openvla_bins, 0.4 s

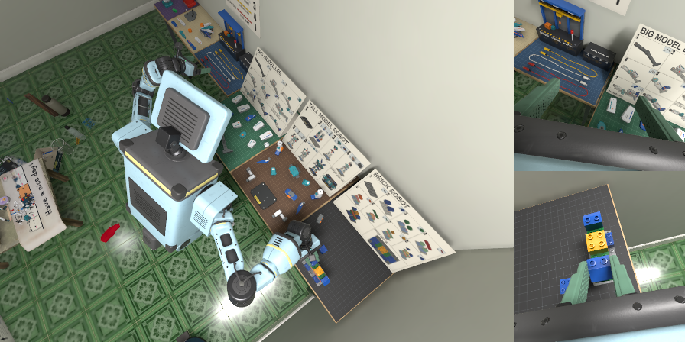R 249 399 1026, 39 78 49, -84 52 -17, 30. L -288 -541 1175, 55 -39 74, 77 59 -25, 110. Base. Camera 1223, -4 -35 -94

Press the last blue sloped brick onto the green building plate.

129 132 139 128 128 128 0 128 128 128 128 128 128 255 128 128 128
